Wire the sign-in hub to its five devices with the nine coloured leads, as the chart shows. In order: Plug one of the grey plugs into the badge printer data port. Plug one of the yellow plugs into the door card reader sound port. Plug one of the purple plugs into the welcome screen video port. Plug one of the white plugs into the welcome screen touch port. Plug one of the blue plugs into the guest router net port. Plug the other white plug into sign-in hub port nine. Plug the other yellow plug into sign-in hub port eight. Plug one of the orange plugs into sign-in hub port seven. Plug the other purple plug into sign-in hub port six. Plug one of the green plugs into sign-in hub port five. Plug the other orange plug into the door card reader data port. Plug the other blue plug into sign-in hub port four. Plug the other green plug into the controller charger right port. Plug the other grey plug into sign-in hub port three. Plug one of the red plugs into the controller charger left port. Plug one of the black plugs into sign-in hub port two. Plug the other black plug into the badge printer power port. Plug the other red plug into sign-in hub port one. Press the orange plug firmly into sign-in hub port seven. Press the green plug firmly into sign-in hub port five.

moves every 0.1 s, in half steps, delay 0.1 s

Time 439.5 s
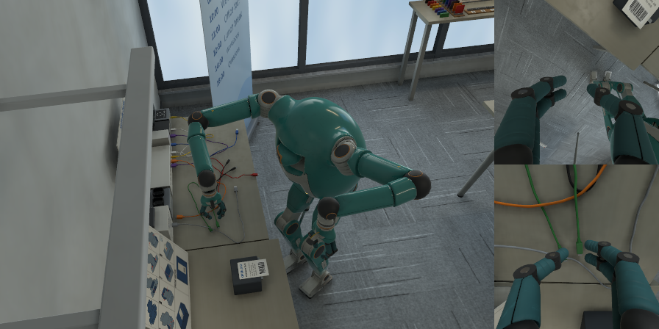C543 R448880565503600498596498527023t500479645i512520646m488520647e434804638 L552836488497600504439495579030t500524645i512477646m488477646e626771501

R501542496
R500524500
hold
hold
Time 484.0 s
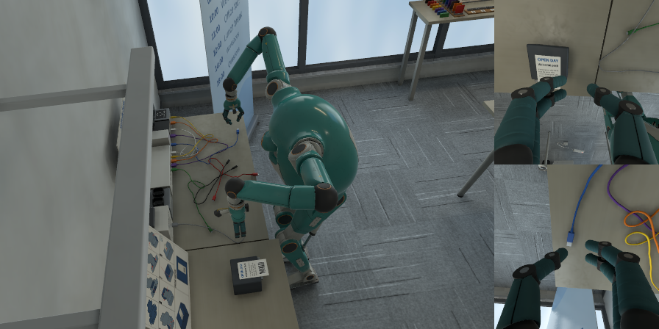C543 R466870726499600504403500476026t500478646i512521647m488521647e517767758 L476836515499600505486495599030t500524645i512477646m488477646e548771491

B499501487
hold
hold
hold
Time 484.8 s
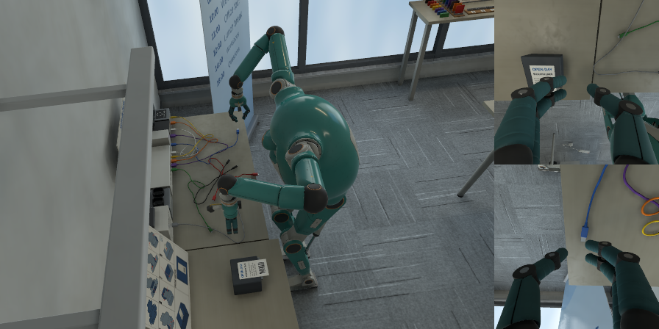C543 R472870729499600504402500482026t500478646i512521647m488521647e524767759 L471836519500600505491495599030t500524645i512477646m488477646e542771491

R478536487498520503500
R478542490498520503500
R483534493499514504500
R492520494
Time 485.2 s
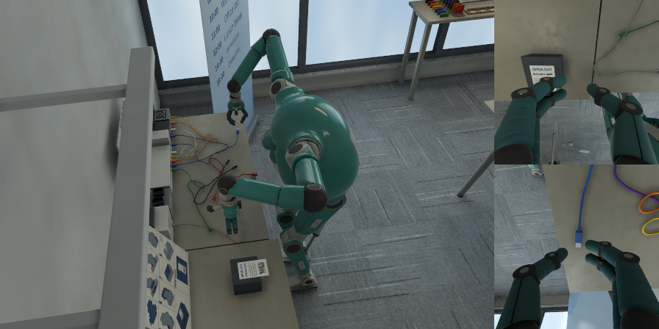C543 R468876728498600502400498492026t500478646i512521647m488521647e519772760 L471836519500600505491495599030t500524645i512477646m488477646e542771491

R497506498500502500500
R500500500
hold
hold
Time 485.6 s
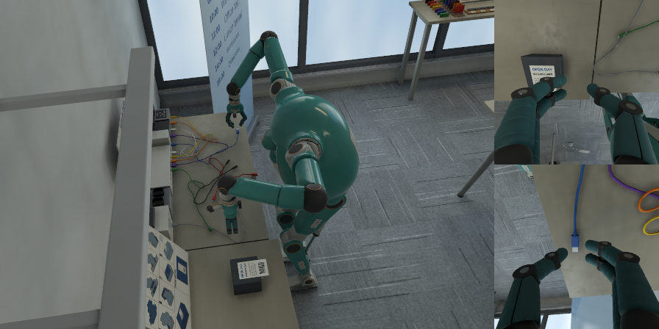C543 R467879727498600502400498495026t500478646i512521647m488521647e516774761 L471836519499600505491495599030t500524645i512477646m488477646e542771491

hold
hold
hold
R497498501
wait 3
R505530493500506500500
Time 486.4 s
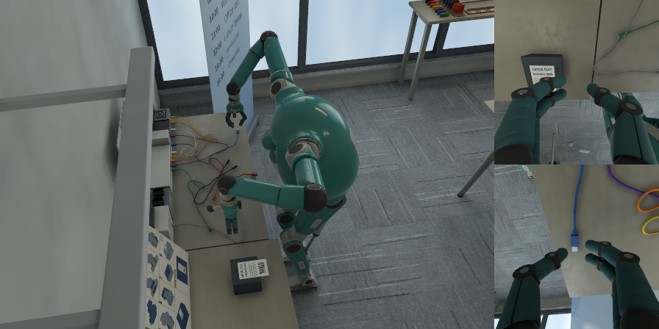C543 R467878727498600502400498495026t500478646i512521647m488521647e517774761 L471836519500600505491495599030t500524645i512477646m488477646e542771491

R506556487500510500500
R504558491
R502544497501502503500
R503524499
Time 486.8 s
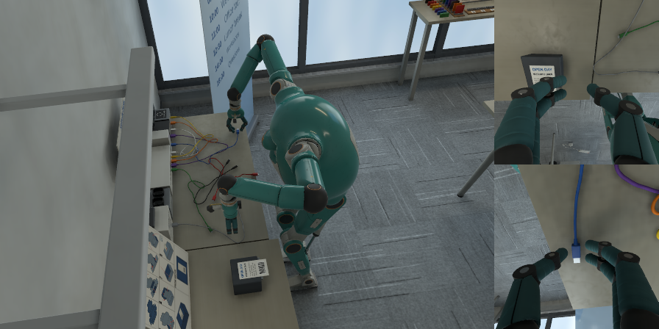C543 R468887725498600502400498500026t500478646i512521647m488521647e512780762 L471836519500600505491495599030t500524645i512477646m488477646e542771491

hold
hold
Ri500501500
hold
hold
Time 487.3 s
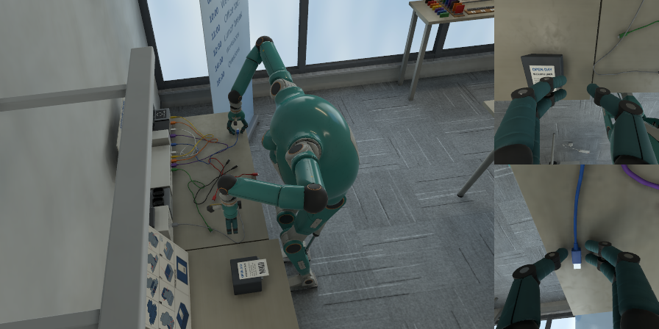C543 R468890725497600502400497500025t500479645i512521646m488521647e511781762 L471836519500600505491495599030t500524645i512477646m488477646e542771491

hold
R500502500t500503500i500497500m500496500
Rt500504500i500496500m500495500
Rt500504500m500495500
Rt500504500i500496500m500495500
Rt500504500i500496500m500495500
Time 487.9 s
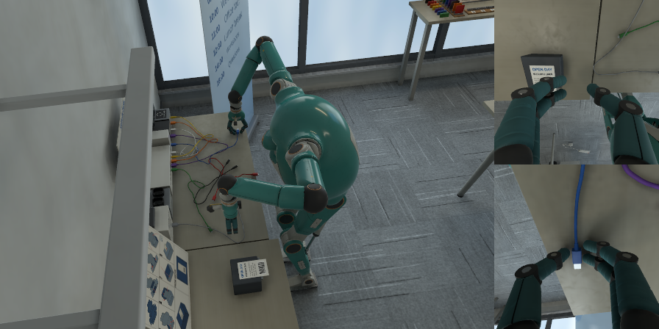C543 R468890725497600502400497500018t500482645i512518646m488516647e511781762 L471836519500600505491495599030t500524645i512477646m488477646e542771491

Rt500504500i500496500m500495500
Rt500504500i500496500m500495500
Rt500499500i500496500m500500499
R499502502500500500500t500499500i500496500m500500499
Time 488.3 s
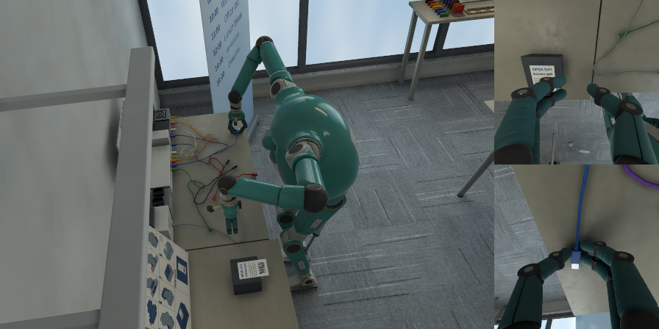C543 R468890725497600502400497500012t500484646i512513646m488512647e511781762 L471836519499600505491495599030t500524645i512477646m488477646e542771491

Ri500496501
Ri500496500
Ri500496500
Ri500495500
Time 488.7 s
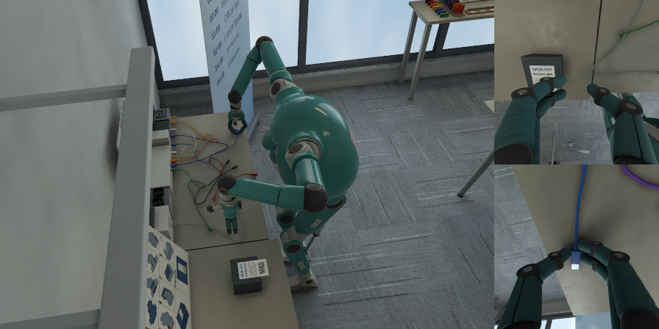C543 R468890725497600502400497500011t500483645i512509647m488513646e511781762 L471836519499600505491495599030t500524645i512477646m488477646e542771491

Rt500502500i500499500
Rt500506498i500497499m500496499
R502504501t500510496i500495497m500494498
Rt500510496i500494497m500493498
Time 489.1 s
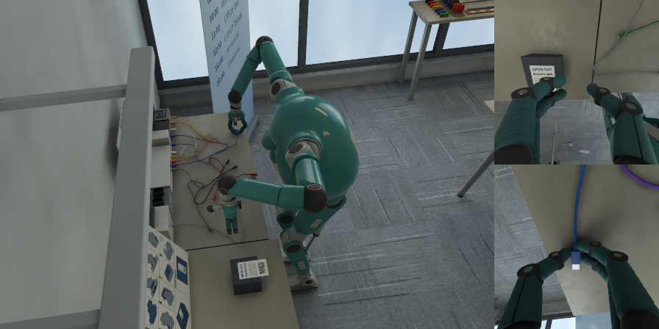C543 R468890725497600502400497500009t500484645i512508646m488512646e511781762 L471836519500600505491495599030t500524645i512477646m488477646e542771491

Ri500493497
R502498501
R500484500
R500462500m500493497
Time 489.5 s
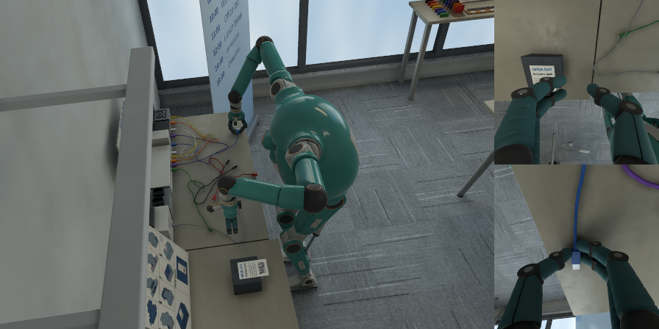C543 R468890725497600502400497500008t500485645i512507646m488512646e511781762 L471836519500600505491495599030t500524645i512477646m488477646e542771491

R500434500
R498416499
R501414498
R501420498
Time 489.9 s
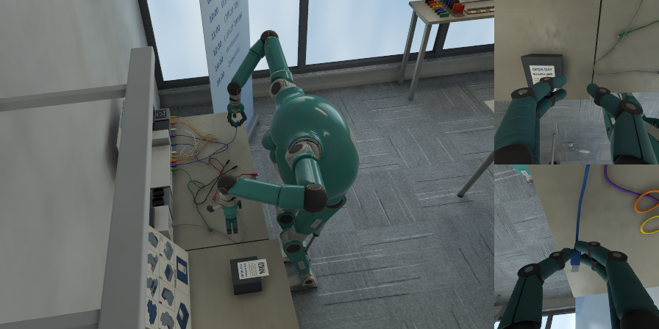C543 R468875725497600502400497500006t500486644i512505645m488512646e517773761 L471836519499600505491495599030t500524645i512477646m488477646e542771491

R498438499
R498458499
R500480500
hold
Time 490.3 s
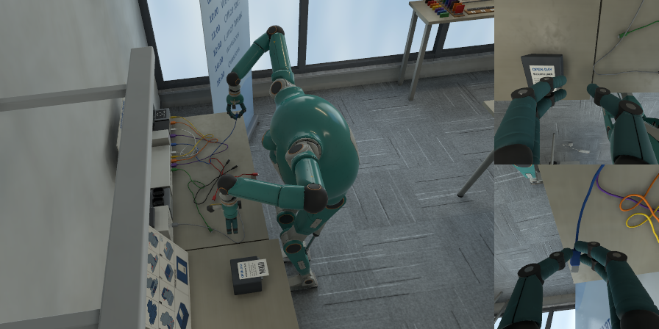C543 R468862725497600502400497500006t500486644i512505645m488512646e524766759 L471836519500600505491495599030t500524645i512477646m488477646e542771491

hold
hold
hold
R498524499498498499500
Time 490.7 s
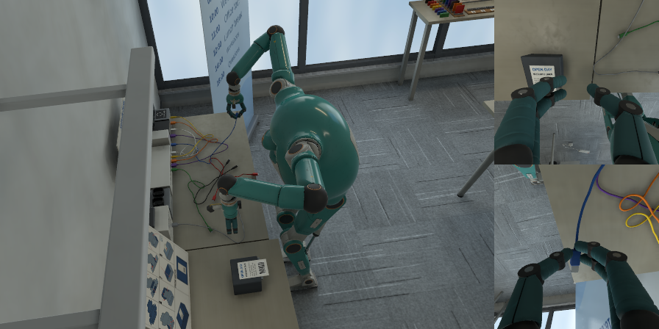C543 R468862725497600502400497500006t500486644i512505645m488512646e525766758 L471836519500600505491495599030t500524645i512477646m488477646e542771491

R495550497497494501500
R492564497496490502500
R492566497495488504500
R495568497495488504500
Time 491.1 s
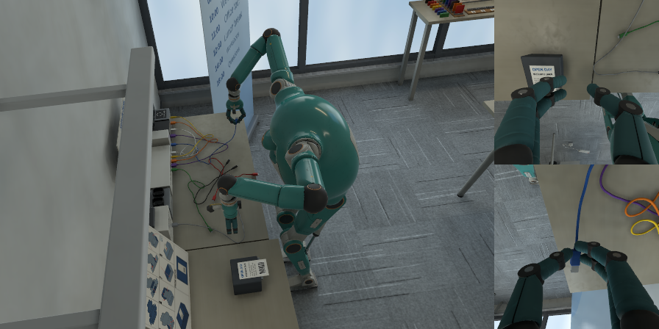C543 R467873724496600500400496495006t500486644i512505645m488512646e520770760 L471836519500600505491495599030t500524645i512477646m488477646e542771491

R495566497495490504500t500506498i500497499m500495498
R497558498495492504500t500502499i500499499m500498499
R498546499498494503500t500499500i500501500m500501500
R500526500499496502500t500498500i500502500m500502500
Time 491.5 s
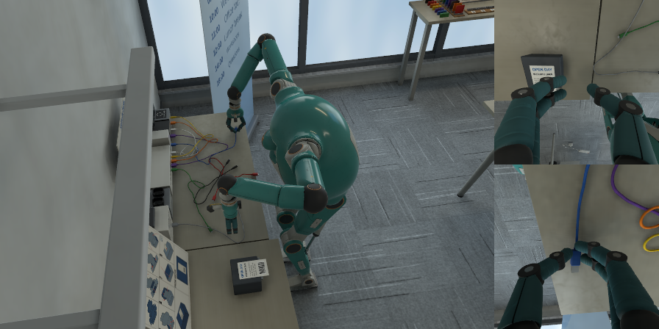C543 R466887724494600496401493488007t500485645i512505645m488513646e513778761 L471836519500600505491495599030t500524645i512477646m488477646e542771491

R500510500t500497500i500504500m500503500
Rt500495500i500505500m500504500
R500500500501500498500t500494500i500511501m500505500
R499494502508504496500t500497501i500511501m500504500
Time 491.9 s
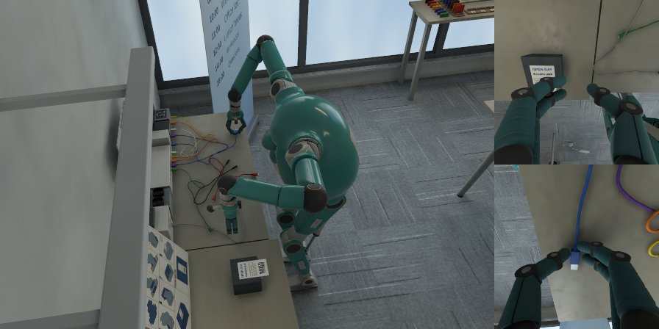C543 R466889723494600495401493487015t500481645i512510645m488516646e512780762 L471836519499600505491495599030t500524645i512477646m488477646e542771491

R498490503512508494500i500508501m500503500
R499494502508504496500
R499498502504502498500
Ri500501500
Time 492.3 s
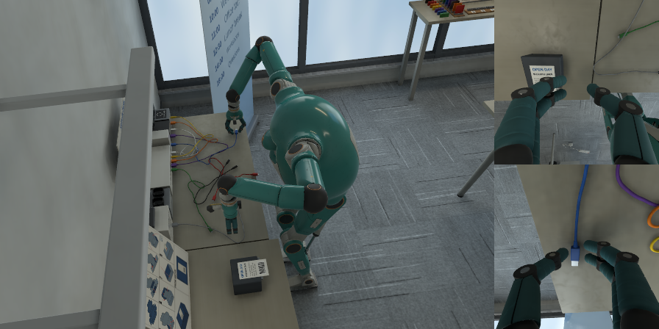C543 R466888724497600501401497490023t500479646i512519646m488520647e511781762 L471836519500600505491495599030t500524645i512477646m488477646e542771491

hold
hold
R501504503500498500500
R503510507
R503514507
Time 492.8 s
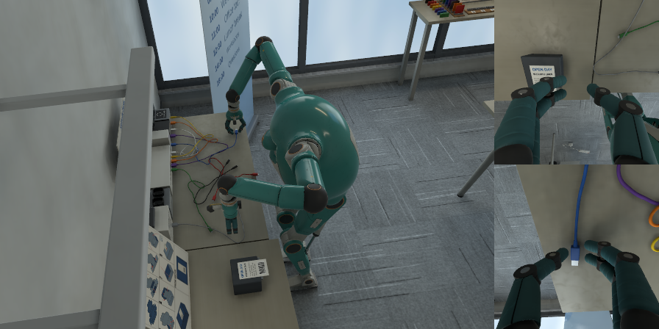C543 R466888725497600502401498490024t500479646i512519646m488520647e510781762 L471836519500600505491495599030t500524645i512477646m488477646e542771491

R501514503
R500508500501498498500
hold
R500506500500500500500i500501501
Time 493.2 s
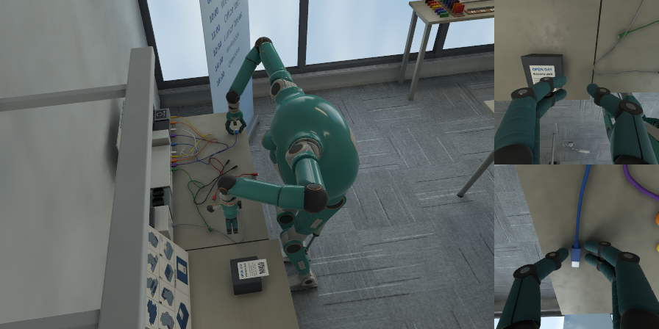C543 R466890725498600502401498489023t500479645i512519646m488520647e510782762 L471836519499600505491495599030t500524645i512477646m488477646e542771491

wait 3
R500504500t500504500i500498501m500496500
Rt500505500i500497501m500495500
Rt500505500i500496501
Rt500505500i500496500m500495500
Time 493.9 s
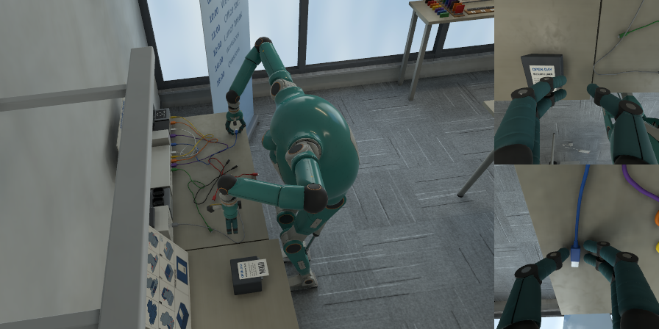C543 R466890725498600502401498489019t500482645i512518646m488517647e510782762 L471836519500600505491495599030t500524645i512477646m488477646e542771491

Rt500505500i500495500m500495500
Rt500505500i500495500m500495500
Rt500500499i500499500m500500499
Rt500504498i500498499m500497498
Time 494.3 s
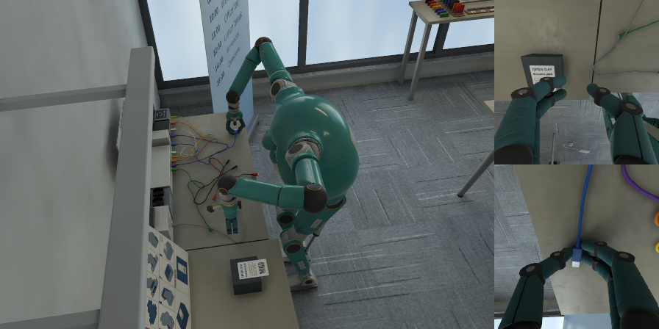C543 R466890725497600502401498489011t500486646i512515647m488513647e510782762 L471836519499600505491495599030t500524645i512477646m488477646e542771491

Rt500507497i500495498m500494498
Rt500510496i500494498m500492497
Ri500494498
hold
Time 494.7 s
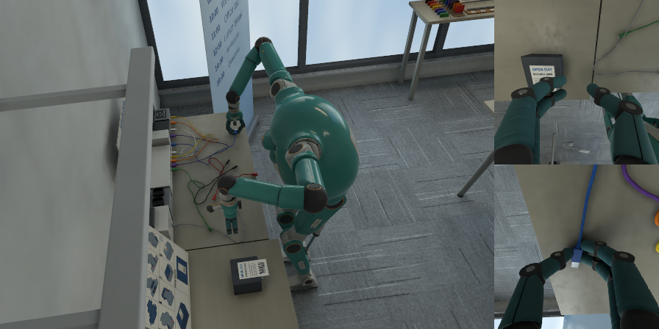C543 R466890725497600502401498489009t500487645i512514646m488513646e510782762 L471836519500600505491495599030t500524645i512477646m488477646e542771491

hold
hold
R502500501
R503486499
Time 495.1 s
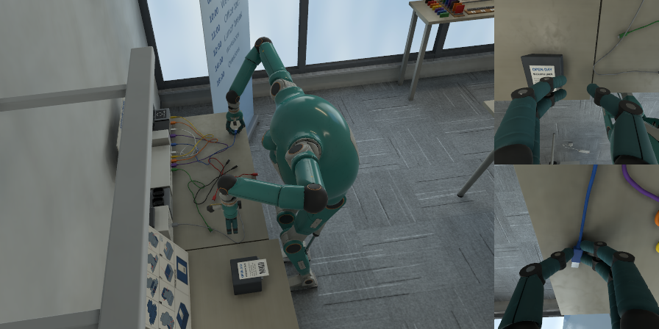C543 R466890725497600502401498489009t500487645i512514646m488513646e510782762 L471836519499600505491495599030t500524645i512477646m488477646e542771491

R501470498
R500464493t500505498i500497499m500495498
R500468490
R500480493
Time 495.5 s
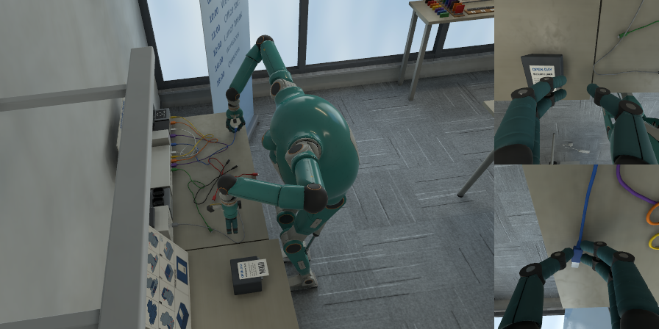C543 R466885724498600502401498489009t500487645i512514646m488513646e512779761 L471836519499600505491495599030t500524645i512477646m488477646e542771491

hold
hold
hold
hold
R483488500506486502500
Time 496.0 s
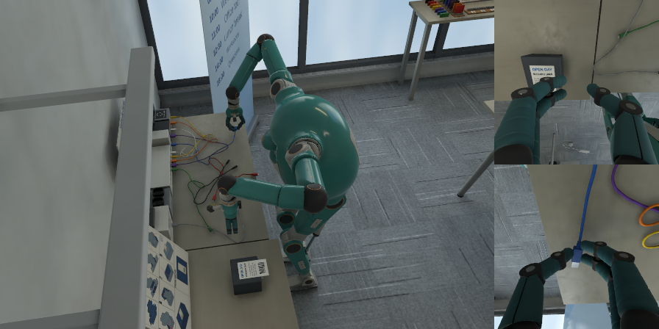C543 R466882724498600502401498489009t500487645i512514646m488513646e512778761 L471836519499600505491495599030t500524645i512477646m488477646e542771491

R467476499515468503500
R457468499521450508500
R457466499525440510500
R458466500524448512500
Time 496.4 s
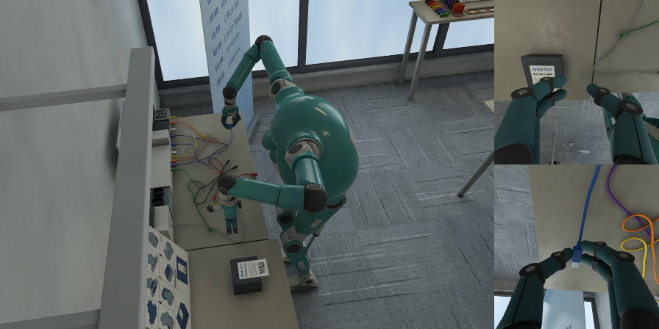C543 R459877724491599513408497461009t500487645i512514646m488513646e510780761 L471836519500600505491495599030t500524645i512477646m488477646e542771491

R467472499515462510500
R480486501508478506500
R493496500
hold
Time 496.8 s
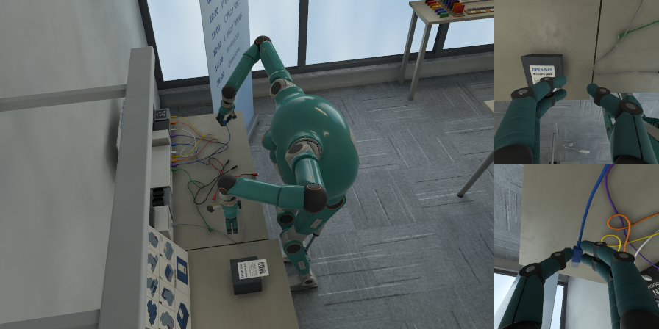C543 R453872724481596520420497440009t500487645i512514646m488513646e509780761 L471836519499600505491495599030t500524645i512477646m488477646e542771491

hold
B500500501
B499499507
B497499519
B495498534
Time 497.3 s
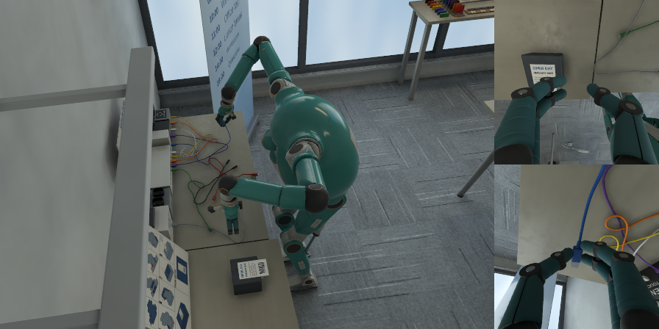C543 R451872723481596520421497439009t500487645i512514646m488513646e508780761 L473836518500600505489495599030t500524645i512477646m488477646e543771491

B494497546
B493495557
B492495565
B491495570
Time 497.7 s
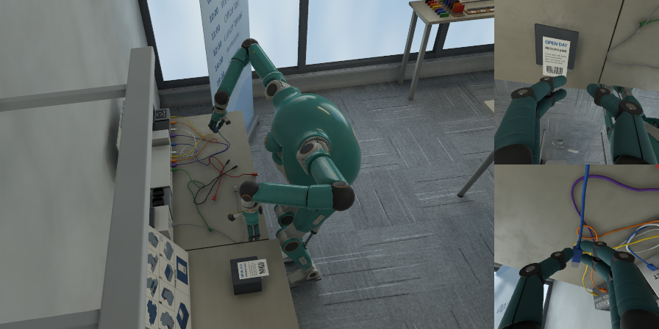C543 R441872708478596517431497428009t500487645i512514646m488513646e493780755 L493836509499600505474495596030t500524645i512477646m488477646e563771492

B490495573
R500498500 B490494573
B491494570
B491495565
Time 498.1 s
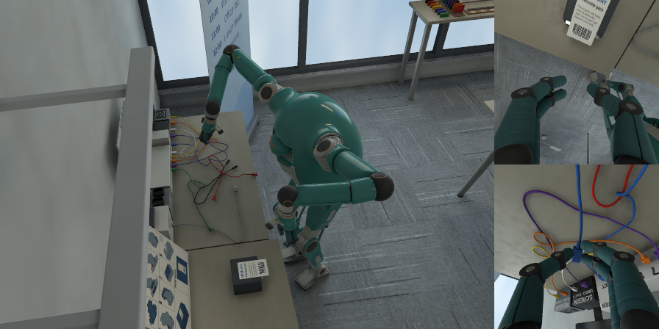C543 R430872685475596512449497414009t500487645i512514646m488513646e470780743 L525836502497600505454494588030t500524645i512477646m488477646e596771501

B492496556
B494497547
B496498535
B497498521
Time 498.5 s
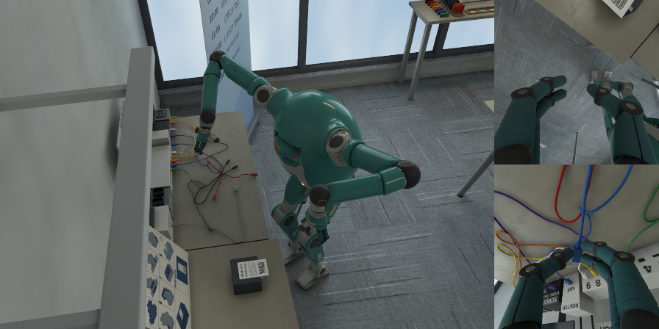C543 R425872667473596507463497407009t500487645i512514646m488513646e454780729 L548836502496600504440494580030t500524645i512477646m488477646e621771514

hold
hold
hold
hold
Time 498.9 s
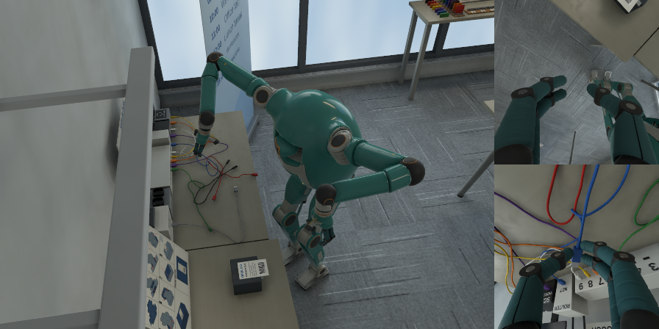C543 R424872664473596507466497406009t500487645i512514646m488513646e451780726 L551836502497600504438495578030t500524645i512477646m488477646e626771517

hold
hold
R491502482498486496500
R483506461497470493500
R477508450497462491500
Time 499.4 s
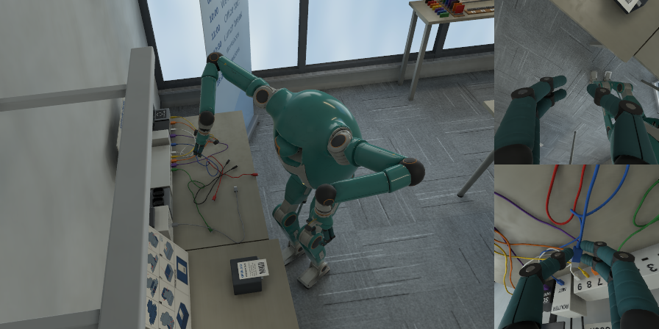C543 R424872663474596505470497405009t500487645i512514646m488513646e451781725 L551836502497600504438495578030t500524645i512477646m488477646e626771517

R474510443496458488500
R467512443496456488500
R463514445496458488500
R457518450496464485500
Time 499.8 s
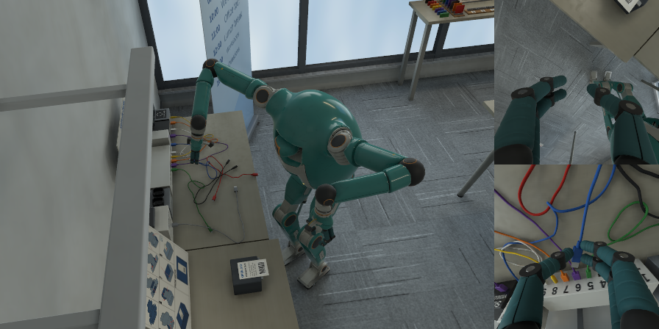C543 R418874651481598496500496400009t500487645i512514646m488513646e445787721 L551836502497600504438495578030t500524645i512477646m488477646e626771517

R451520459496470485500
R447524468499478487500
R447528475500484490500
R456524486499490494500
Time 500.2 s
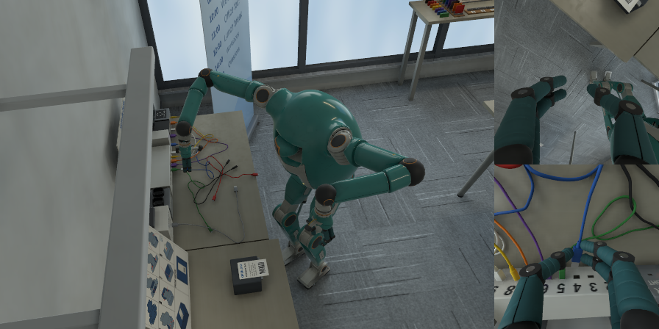C543 R407878641493599491522493403009t500487645i512514646m488513646e439796713 L551836502497600504438495578030t500524645i512477646m488477646e626771517

R469518493
R482510497
hold
hold
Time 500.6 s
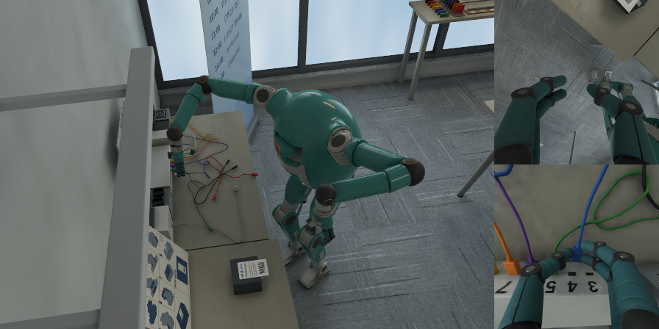C543 R400882639496599490526492404009t500487645i512514646m488513646e437801708 L551836502497600504438495578030t500524645i512477646m488477646e626771517

hold
hold
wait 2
R491494503500496500500t500508497i500494498m500491497
R484490506500494500500
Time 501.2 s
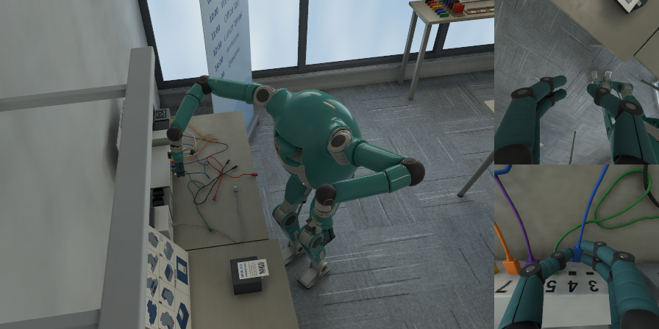C543 R400882639495599490526492404009t500487645i512514646m488513646e437801708 L551836502497600504438495578030t500524645i512477646m488477646e626771517

R485494504
R490502500t500509497i500494498
R493504500
R493504500
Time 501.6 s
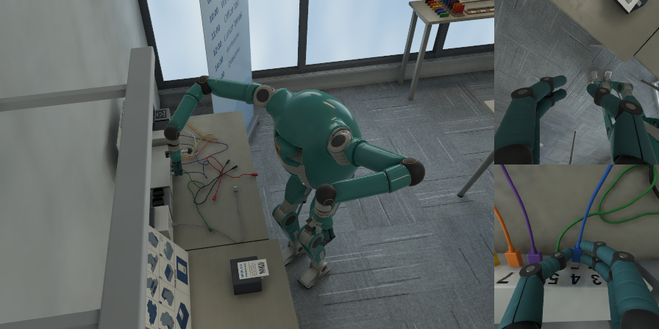C543 R397882640495599490528492404009t500487645i512513646m488513646e437801708 L551836502497600504438495578030t500524645i512477646m488477646e626771517

R494502498503500499500
R494498498503498499500
R493498500504498501500
R493498500504498501500
